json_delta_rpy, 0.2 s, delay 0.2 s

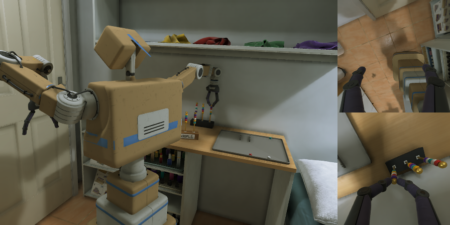R 39 -818 173, 0 0 -100, 99 -12 0, 10, tips 0 -12 146, 0 14 146. L 409 217 137, 0 0 -100, 0 -100 0, 126, tips 0 75 146, 0 -74 147. Base. Camera -703 688 521, 58 -77 -25, -79 -61 5

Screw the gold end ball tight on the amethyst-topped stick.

{"right": {"position": {"x": 0.5, "y": -0.8, "z": -0.2}, "rotation": {"roll": -0.1, "pitch": 0.0, "yaw": -23.1}, "grip": 0.00, "index": {"index_x": 0.0, "index_y": 1.1, "index_z": 0.3}}}
